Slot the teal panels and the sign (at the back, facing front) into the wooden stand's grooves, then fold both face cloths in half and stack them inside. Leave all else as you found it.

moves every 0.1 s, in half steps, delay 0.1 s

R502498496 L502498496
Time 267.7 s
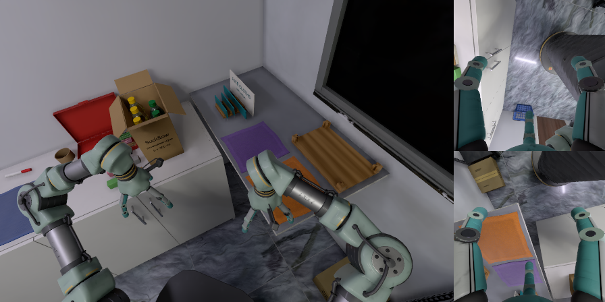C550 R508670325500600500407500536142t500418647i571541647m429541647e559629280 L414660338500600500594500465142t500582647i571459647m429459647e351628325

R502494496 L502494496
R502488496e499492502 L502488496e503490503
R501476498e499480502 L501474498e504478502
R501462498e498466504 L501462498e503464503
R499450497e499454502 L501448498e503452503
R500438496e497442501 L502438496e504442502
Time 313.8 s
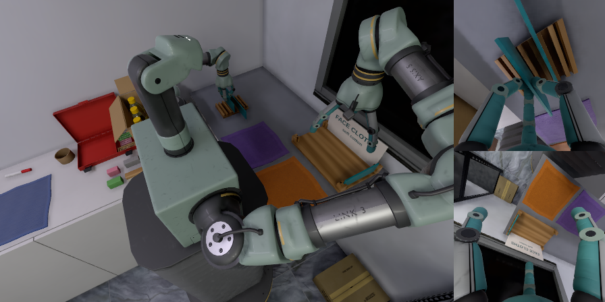C550 R565614357500600500457500590142t500418647i571541647m429541647e571574289 L477689504500600500590500544001t500512646i505496646m494496645e416615471

L580438446500464500500
L602466431500456500500
L612482427500452500500
L615490424500450500500
L614492423500448500500e599508512
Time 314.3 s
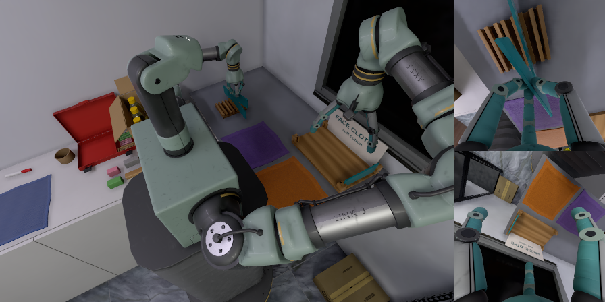C550 R565614357500600500457500590142t500418647i571541647m429541647e571574289 L497681492500600500573500569001t500512646i505496646m494496645e427615473

L614494423500448500500e600504509
L614492422501448498500
L614494422501448498500
L614492423501448498500
L615492424500448500500
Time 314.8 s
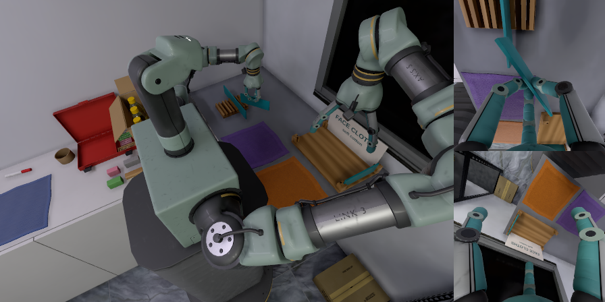C550 R565614357500600500457500590142t500418647i571541647m429541647e571574289 L517681479500600500548499588001t500512646i505496646m494496645e446616474

L615494424500448500500i478514481
L616494422500448500500
L614494422501448498500
L614492422501448498500i477515480
L614492423501448498500
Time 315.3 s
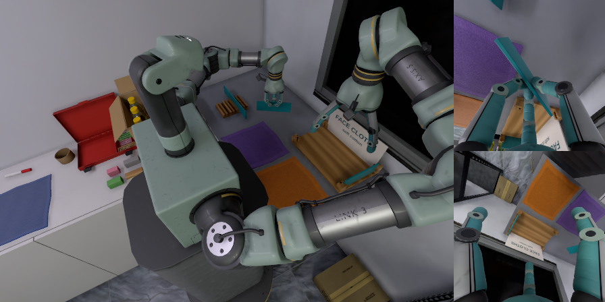C550 R565614357500600500457500590142t500418647i571541647m429541647e571574289 L539680465500600501516499599001t500512646i505496646m494496645e468619470

L614492423500448500500
L614494423500448500500
L614494423502448501500
L614494423503448499500
L613492425503450499500
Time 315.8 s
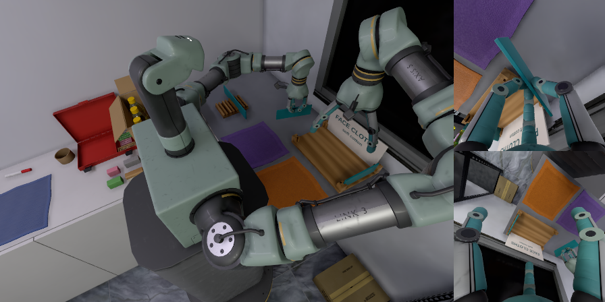C550 R565614357500600500457500590142t500418647i571541647m429541647e571574289 L561680451499600501481499598001t500512646i505496646m494496645e491620459

L605496429501452498500
L582508443501462498500
L553522461501474498500
L526522478
L511516489
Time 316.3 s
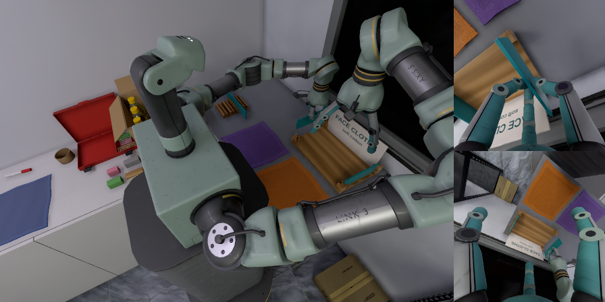C550 R565614356500600500457500590142t500418647i571541647m429541647e571574289 L577683441499600501458499591001t500512646i505496646m494496645e506622446

hold
L499500497
L496498498500500500500
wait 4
L496496500
L496496500
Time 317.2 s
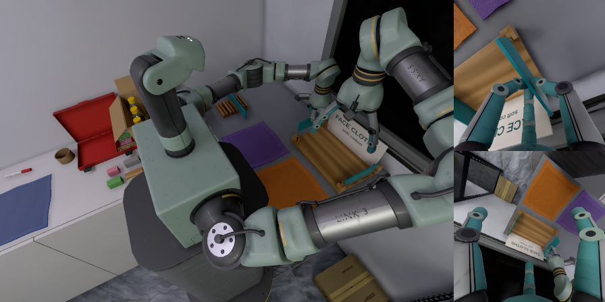C550 R565614357500600500457500590142t500418647i571541647m429541647e571574289 L577683440500600501458499591001t500512646i505496646m494496645e507623445

L496496500
hold
hold
L500498496502500501500
L504502495504500502500
L504512495
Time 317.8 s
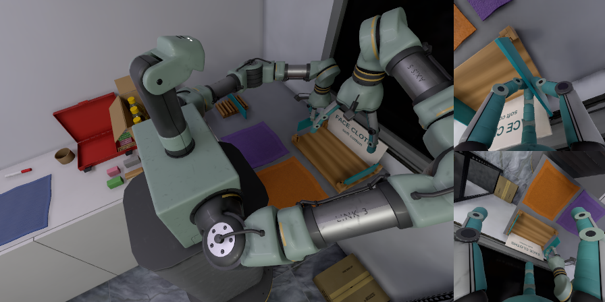C550 R565614357500600500457500590142t500418647i571541647m429541647e571574289 L577684440499600502458498591001t500512646i505496646m494496645e507623445

L502522496504500502500
L499530497
L497530497
L496524498
L496518498
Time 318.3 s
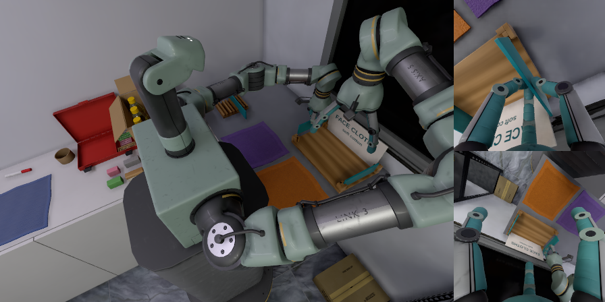C550 R565614357500600500457500590142t500418647i571541647m429541647e571574289 L578689440498600503458496591001t500512646i505496646m494496645e508626443

L496512498
L496510498
L497508497
hold
L496502498
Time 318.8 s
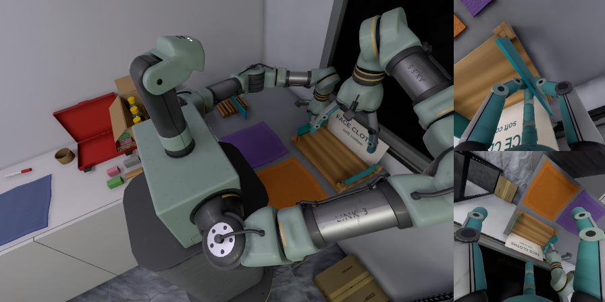C550 R565614357500600500457500590142t500418647i571541647m429541647e571574289 L578691440498600503458496591001t500512646i505496646m494496645e508627443

L496500498
hold
hold
hold
L496504498
L496512498
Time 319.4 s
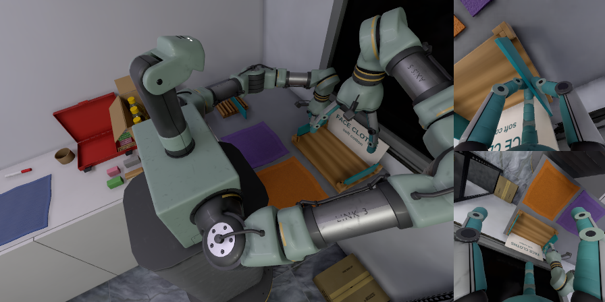C550 R565614357500600500457500590142t500418647i571541647m429541647e571574289 L578692440498600503458496591001t500512646i505496646m494495645e508628443

L496522498
L498526499
L498526499
L496524498t500483491i482512486m517511488
L496518498t500494497i494504496m506504496
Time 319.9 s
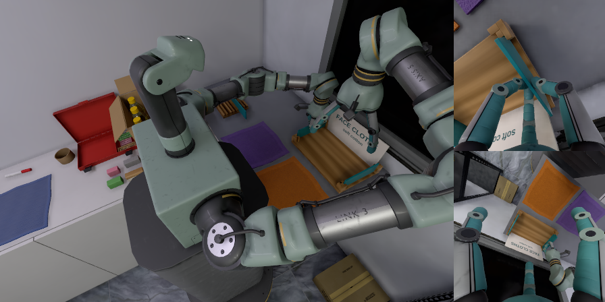C550 R565614357500600500457500590142t500418647i571541647m429541647e571574289 L578697440498600503458496591001t500512646i505496646m494495645e508631442

Lt500501500i501500500m499500500
Lt500502500i502499500m498499500
L496500498t500503500i502499500m497499500
Lt500504500i503499500m497498500
Lt500512500i514493500m488494501
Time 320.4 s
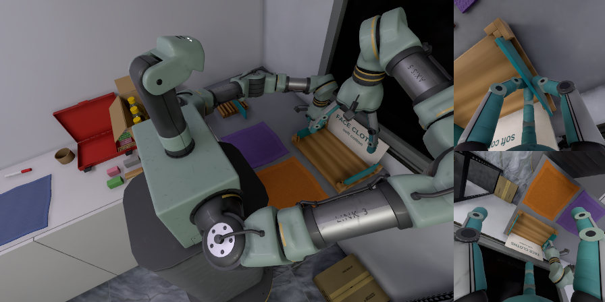C550 R565614356500600500457500590142t500418647i571541647m429541647e571574289 L578699440498600503458496591010t500517647i508493646m491493645e508632442

Lt500508500i517492500m488494502
Li513494500m490496501
Li505498501
hold
Li499501500
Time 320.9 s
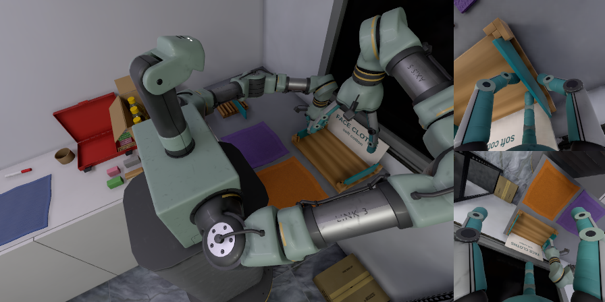C550 R565614357500600500457500590142t500418647i571541647m429541647e571574289 L578699440498600503458496591033t500524647i522487647m480488646e508632442

hold
hold
hold
hold
hold
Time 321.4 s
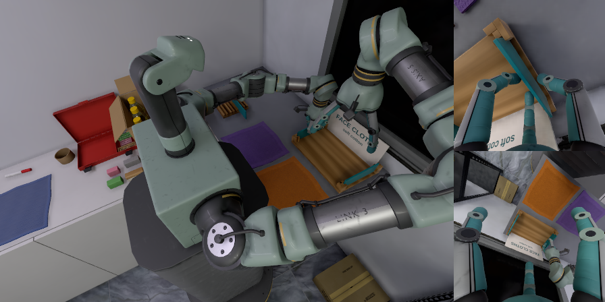C550 R565614357500600500457500590142t500418647i571541647m429541647e571574289 L578699440498600503458496591032t500524647i521488646m479488646e508632442

hold
hold
hold
hold
hold
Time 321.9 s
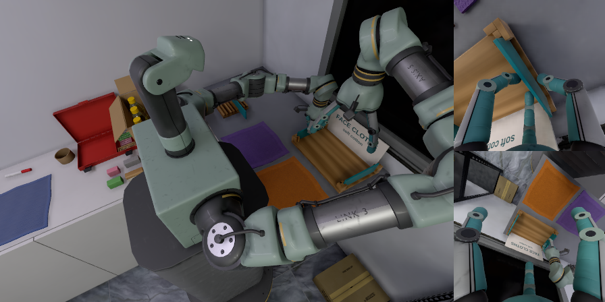C550 R565614357500600500457500590142t500418647i571541647m429541647e571574289 L578699440498600503458496591032t500524647i521488646m479488646e508632442

hold
hold
hold
hold
hold
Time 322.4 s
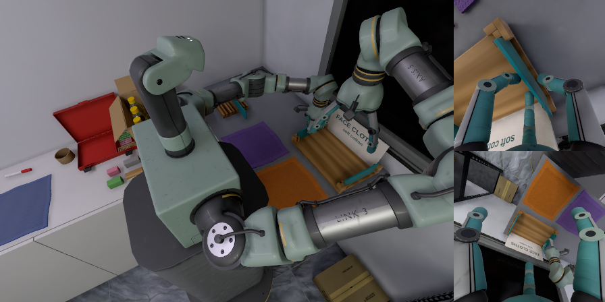C550 R565614357500600500457500590142t500418647i571541647m429541647e571574289 L578699440498600503458496591032t500524647i521488646m479488646e508632442

hold
R498518484500494500500t500505500i496498500m504498500 L496470498
R498540467500488500500t500512500i490494500m510494500 L493446501500502500500
R499570444500478500500i490494500m510494500 L471432518501514498500
R498590426500472500500t500509499i491495499m509495499 L444438537500528500500
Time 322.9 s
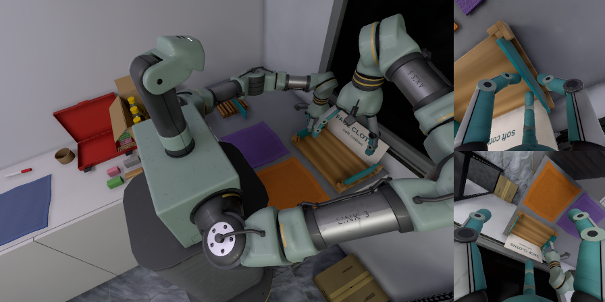C550 R565621352500600500451500587125t500429647i561535647m439535647e572577285 L576692442499600503461496592032t500524647i521488646m479488646e507628444

R498604415500466500500t500506500i491495500m509495500 L414458558500540500500
R495612412500464500500t500506500i490494500m510494500 L398474570498546499500
R496614410500462500500t500506500i490494500m510494500 L391488576498550499500
R496616410500462500500t500507500i490494500m510494500 L390494578497552501500
R499616409500462500500t500507500i490494500m510494500 L390496578497552501500
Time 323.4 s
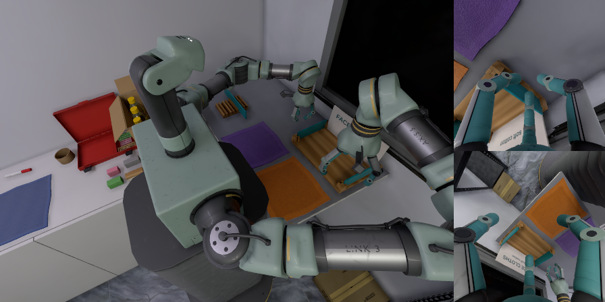C550 R565643335500600500432500573096t500440647i547527647m453527647e575592268 L558688455500600503491497600032t500524647i521488646m479488646e489624459

R499618407500462500500t500508500i490494500m510494500 L388496577499552502500
R499616407500464500500t500508500i490494500m510494500 L388496577500552500500
R497616406500464500500t500509500i496498500m504498500 L389496576500552500500
R497616408500464500500t500509500i495498500m505498500 L388498577499552502500
R497616408500462500500t500511500m503498500 L390498578497552501500
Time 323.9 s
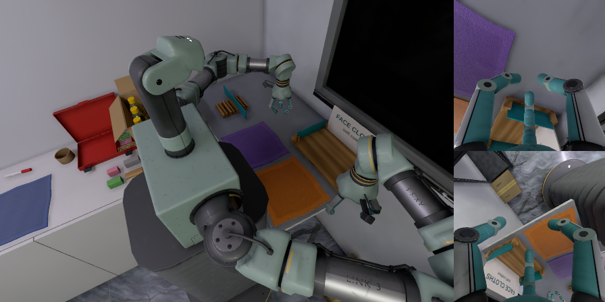C550 R565663319500600500417500556074t500451647i537522647m463522647e572606249 L539688469501600502522498598032t500524647i521488646m479488646e468622469

R498614410500462500500t500503500i494496499m506496499 L390498578497552501500
R499608413500464500500t500513497i481488494m519489494 L390496578499552502500
R499594424500470500500t500503499i497498499m503498499 L390496578499552502500
R499574439500476500500t500502500i504503501m496503501 L391498576499552502500
R499546461i510506503m490506503 L390498578500552500500
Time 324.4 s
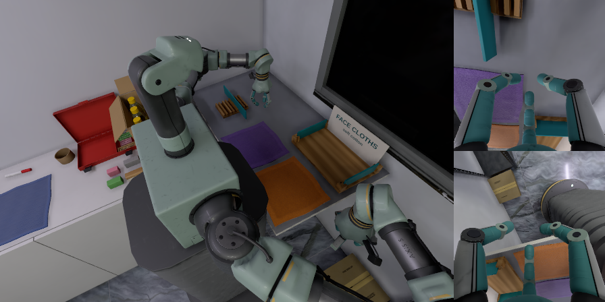C550 R565685303499600500406499535058t500460646i531518646m469518646e564615234 L516688486501600501556499583032t500524647i521488646m479488646e449619473

Rt500499501 L390498578500552500500
L390498578500552500500
L390498578499552502500
L393496577499552502500
L397496572499550502500
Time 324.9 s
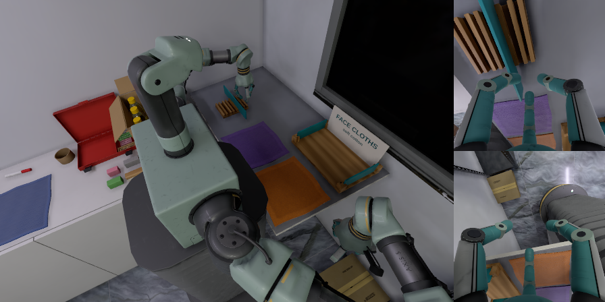C550 R565687302500600500406499533064t500460647i534520647m466520647e562616232 L496688501500600500581500559032t500524647i521488646m479488646e433617474

R499498497 L410496560500544500500
L428496548502534501500
L453496530502522501500
L474496515
L490496504500506500500
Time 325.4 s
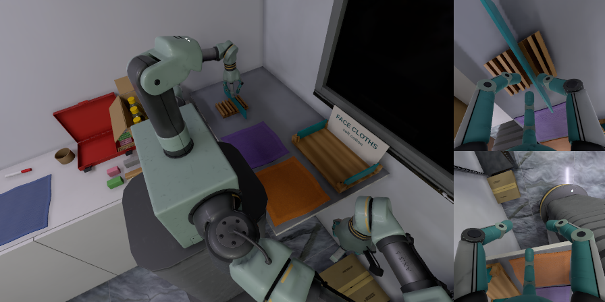C550 R565687302500600500406500534064t500460647i534520647m466520647e562616232 L485688509500600500590500543032t500524647i521488646m479488646e426616473

L496496500
hold
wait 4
L502496496
R498498495
hold
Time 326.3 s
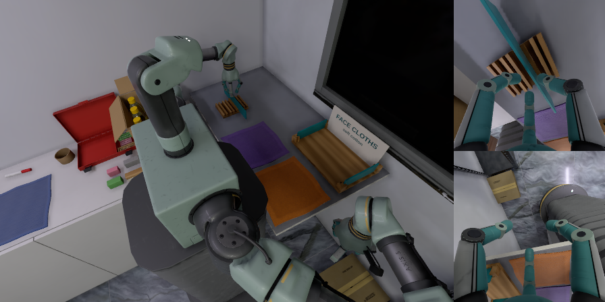C550 R565687302500600500406500534064t500460647i534520647m466520647e562616232 L485688509500600500591500542032t500524647i521488646m479488646e426616473

hold
hold
hold
L500520496
L500542496t500496500i497502500m503501500
L500558496t500495500i496502500m503502500
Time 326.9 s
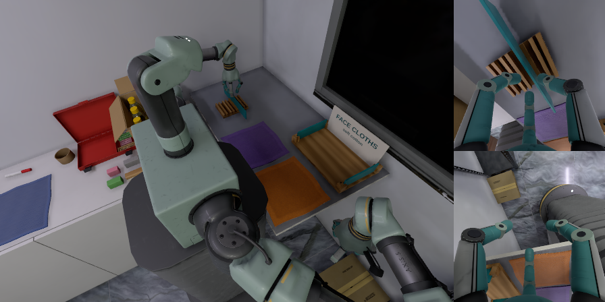C550 R565686301500600500406500534064t500460647i534520647m466520647e562616232 L485690509500600500591500542031t500523647i521488646m480488646e426616473

L497558497t500495500i496502500
L499542497t500495500i496502500m503502500
Lt500495500i496503500m503502500
Lt500495500i496503500m503502500
Lt500495500i496503500m504502500
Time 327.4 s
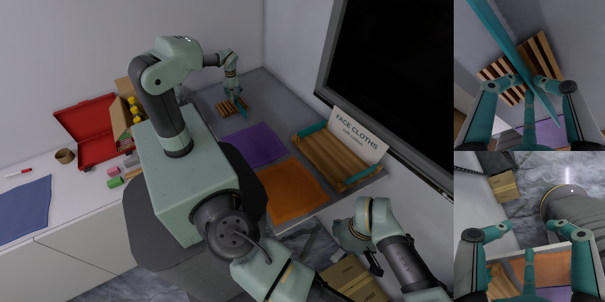C550 R565687301500600500406500534064t500460647i534520647m466520647e562616232 L485698509500600500591500542017t500515647i515492647m484491646e428619473

Lt500495500i496502500
Lt500495500i496502500m504502500
Lt500500499i495503500
Lt500501499i495504499m499500500
Li494504499m499500500
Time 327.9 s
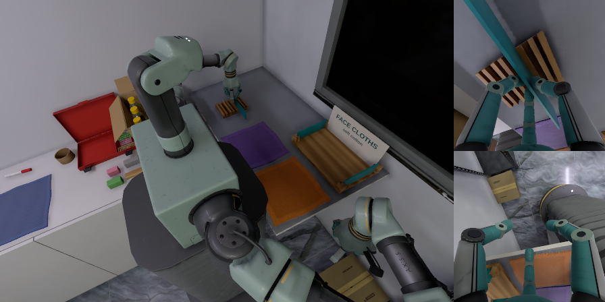C550 R565687301500600500406500534064t500460647i534520647m466520647e562616232 L485698509500600500591500542011t500512647i511493648m488492647e428619473

Lt500498500i498502499m501501500
Lt500490495i490507493m511506494
Lt500482490i482512486m521512487
L499492497t500478486i476516480m524514482
L499470497i479516482m518513486
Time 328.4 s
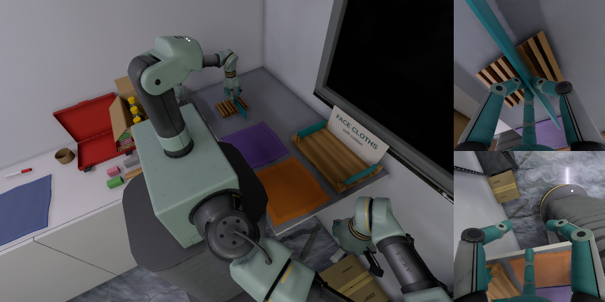C550 R565687301500600500406500534064t500460647i534520647m466520647e562616232 L485698509500600500591500542002t500511646i506494645m494494644e428619473

L500444496i480516483m516513487
L505416489
L514400476
L537412446
R499498497 L559436418t500479487i481517483
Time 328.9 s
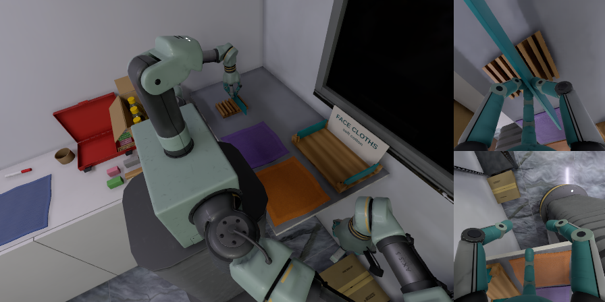C550 R565686301500600500406500534064t500460647i534520647m466520647e562616232 L486687508500600500591500542001t500511646i505495645m494495643e426615473

L579464396m515514487
L588482385
L590490381t500480488i478515482m519513485
L591492379
L591492378e580502505
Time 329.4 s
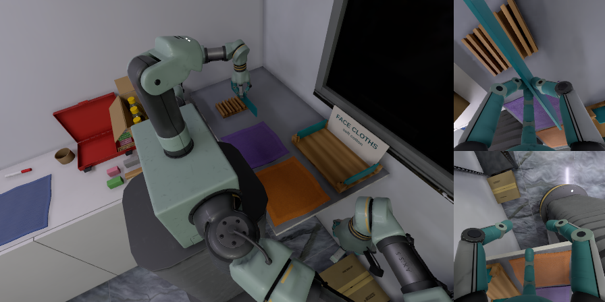C550 R565687301499600500406499534064t500460647i534520647m466520647e562616232 L501681489500600500591500542001t500511646i505495645m494495643e434615474

L591494378
L591494379
L591494379
L591494379
L589494379
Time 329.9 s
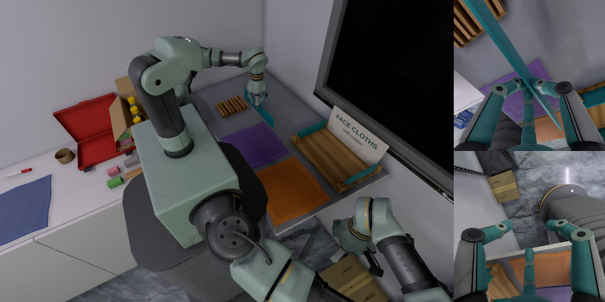C550 R565686301500600500406500534064t500460647i534520647m466520647e562616232 L519681466500600500591500542001t500511646i505495645m494495643e451616473

L589494379501500498500
L591494379
L591494379
L591494379
L591494379
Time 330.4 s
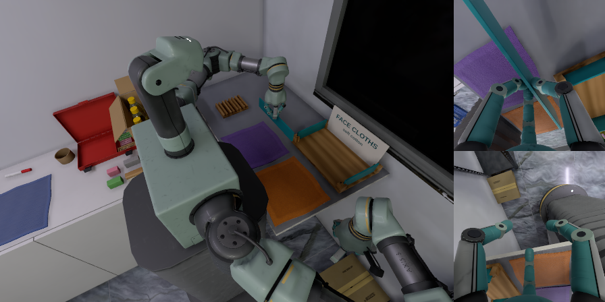C550 R565687301500600500406499534064t500460647i534520647m466520647e562616232 L539680441500600501591499542001t500511646i505495645m494495643e473618468

L591494379
L591494379
L590494381499500497500
L590494381
L590494381
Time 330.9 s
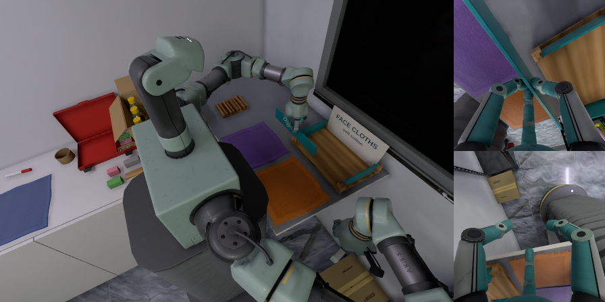C550 R565687301499600500406499534064t500460647i534520647m466520647e562616232 L555680420500600500591499542001t500511646i505495645m494495643e496619455

L587494382
L582496391
L561508415
L540522445
L518524473
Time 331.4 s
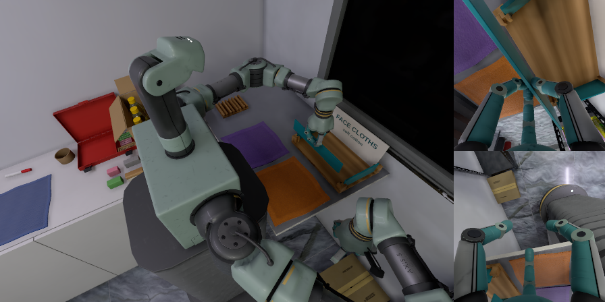C550 R566687301499600500406499534064t500460647i534520647m466520647e562616232 L571681398501600500591499542001t500511646i505495645m494495643e513620439

hold
L499506497
hold
hold
hold
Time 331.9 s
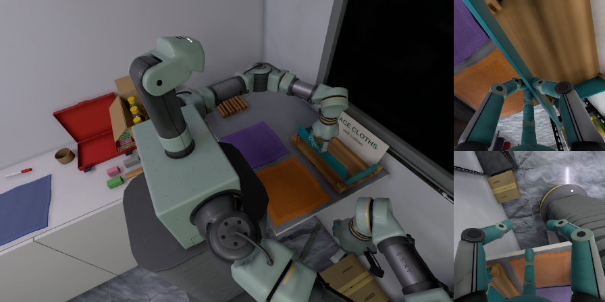C550 R565687301500600500406499533064t500460647i534520647m466520647e562616232 L572683397501600500591499542001t500511646i505495645m494495643e514622437

hold
hold
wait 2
L497496503
L494496504
hold
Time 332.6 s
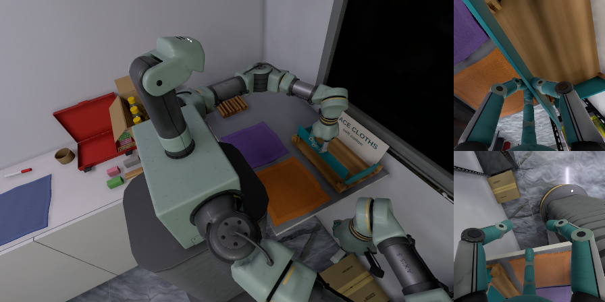C550 R565687301499600500406499534064t500460647i534520647m466520647e562616232 L572683397501600500591499542001t500511646i505495645m494495643e514622437

hold
hold
L496500505501500498500
L496502505502502496500i479516482
L496514505
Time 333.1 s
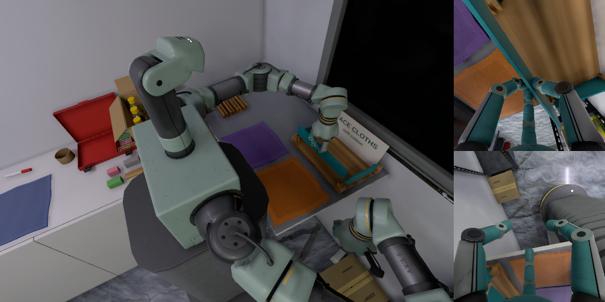C550 R565687301499600500406499534064t500460647i534520647m466520647e562616232 L572684398502600501591498542001t500511646i505495645m494495643e513622438

L497524503
L497530503
L497530501
L496524500
L496518500
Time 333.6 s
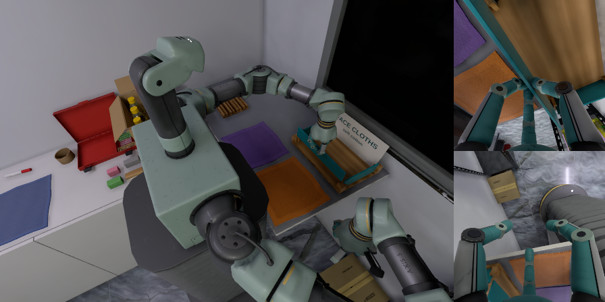C550 R565687301499600500406499534064t500460647i534520647m466520647e562616232 L572689398503600501591497541001t500511646i505495645m494495643e513625438

L496514500
L497510501
L497508501
L497504501
L497502501
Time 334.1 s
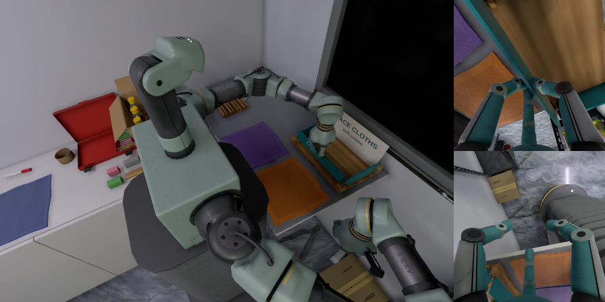C550 R565687301499600500406499534064t500460647i534520647m466520647e562616232 L572692398503600501591497541001t500511646i505495645m494495643e512627438

hold
hold
L496498500
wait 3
L497504501
L497512501
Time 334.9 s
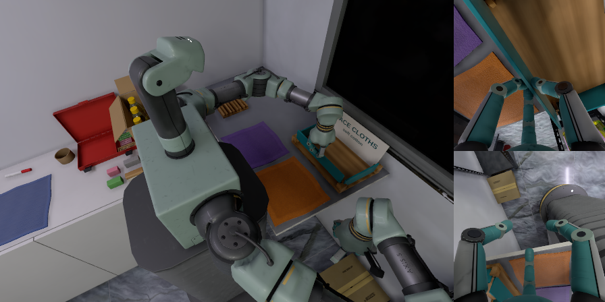C550 R565687301499600500406499534064t500460647i534520647m466520647e562616232 L572692398503600501591497541001t500511646i505495645m494495643e512628438

L497522501
L497526501
L497526501
L497524501t500484492i484513488m514510490
L496518500t500495497i494505496m505504497
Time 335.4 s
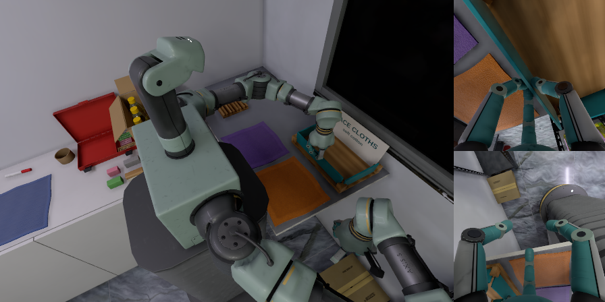C550 R565687301499600500406499534064t500460647i534520647m466520647e562616232 L572697398503600501591497541001t500511646i505495645m494495643e512631437

L496512500t500501500i501500500m499500500
Lt500502500i502499500m498499500
Lt500502500i503498500m497498500
Lt500503500i503498500m497498500
Lt500511500i513494501m489494502
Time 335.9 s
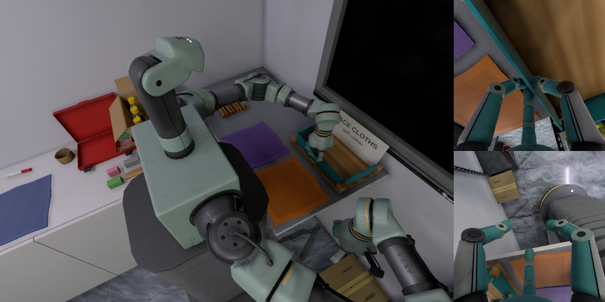C550 R565687301499600500406499534064t500460647i534520647m466520647e562616232 L572699398503600501591497541009t500515646i508493645m491493644e512632437

Lt500509500m489495502
Li510496501
Lm495499501
hold
R492498510498496499500 L497482501t500503500i504499500m496498501
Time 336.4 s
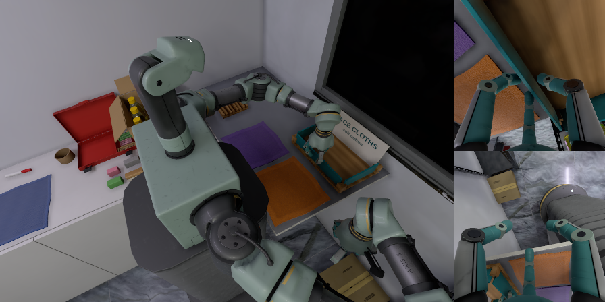C550 R565687301499600500406499534064t500460647i534520647m466520647e562616232 L572699398503600501591497541031t500524646i520488646m480488646e512632437

R484502528498488499500 L497458501
R472508551500478500500e536502560 L482436497t500508500i507496500m493496500
R462514577501468498500 L453426487t500514500i512493500m488493500
R452518595501460498500 L416440478499500502500m489494500
R446522605501454498500 L386472468t500508500e464500541
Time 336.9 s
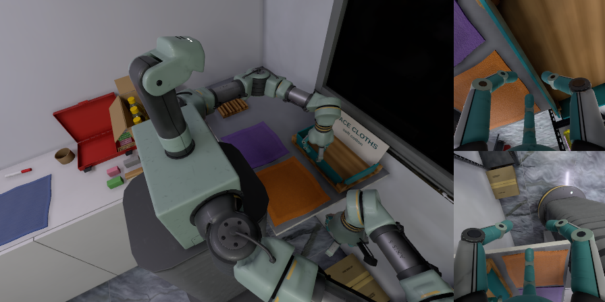C550 R560689313500600500401500517064t500460647i534520647m466520647e568617242 L565688396503600501591497541059t500538646i532481647m468481647e510626440

R443522608500452500500 L367504465498502504500e457524541
R444522611500452500500 L358526461e455542536
R444522611500452500500 L358538461
R444522611500452500500 L359542459498502504500
R444522611502452501500 L373540463
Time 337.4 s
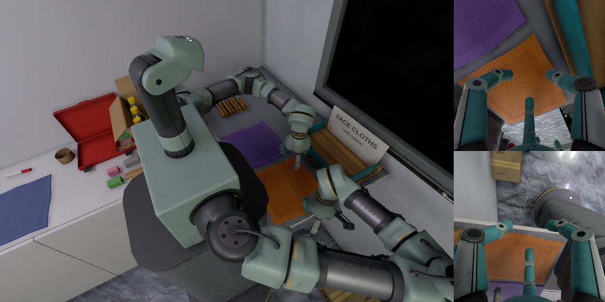C550 R550694334500600499401500485064t500460647i534520647m466520647e577621268 L539694389501600500591498540063t500540647i534480646m466480647e502632448

R443522606502454501500 L394532469
R450520596502460501500 L423522477
R457516578500466500500 L454512485499500502500
R471510555500476500500
R481506531 L491500496
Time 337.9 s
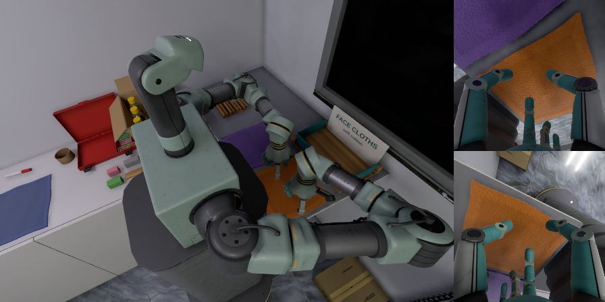C550 R542697349500600500407500463064t500460647i534520647m466520647e578625291 L527698385501600500592499540063t500540647i534480646m466480647e499637449

hold
hold
hold
hold
hold
hold
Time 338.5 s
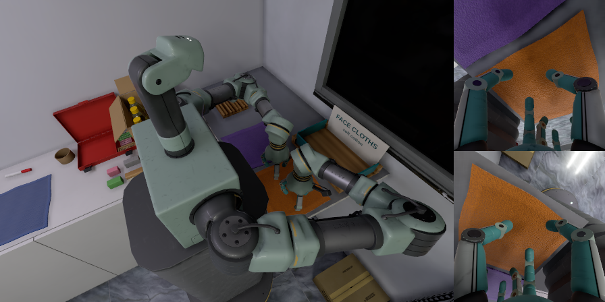C550 R541698351500600500408500460064t500460647i534520647m466520647e578625293 L527698385500600500592500540063t500540647i534480646m466480647e498637449

R497496501 L501498498
L502498496
R497496501500498500500
L499498497
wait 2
R498522499500502500500 L500522500
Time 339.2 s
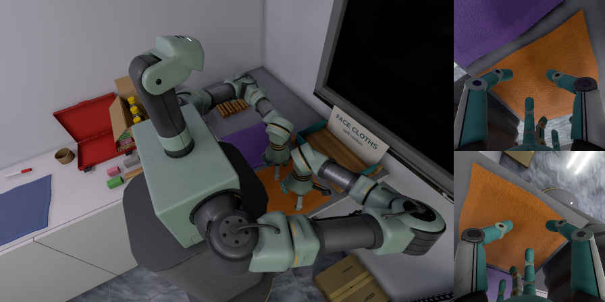C550 R541698352500600500408500460064t500460647i534520647m466520647e578625294 L527698385500600500592500540063t500540647i534480646m466480647e499638449

R500544500 L503544499500502500500
R498560499 L503560499
R500560500501502498500 L501558498
R498548499 L501548498
R498534499 L498534499
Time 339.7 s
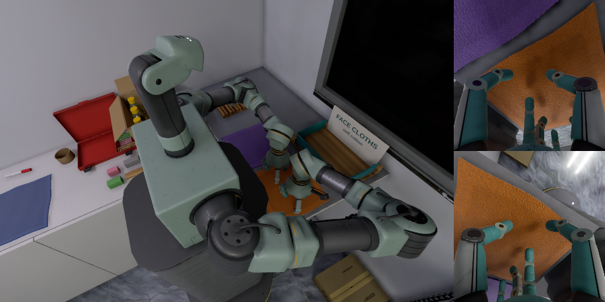C550 R542707352500600500408500461064t500460647i534520647m466520647e576632294 L528707385500600500592500539063t500540647i534480646m466480647e497643448

R496518498
L498508499
hold
hold
R501506498499500502500i500501500 L496506498
